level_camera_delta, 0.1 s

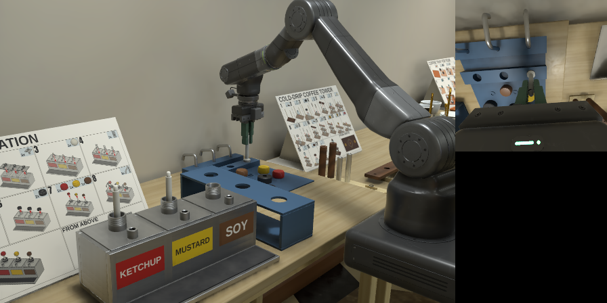R 69 408 1555, 0 100 0, 68 0 73, 11. Base. Camera 503, 0 28 96, 100 -1 0

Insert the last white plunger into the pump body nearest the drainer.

R500463500500500500497
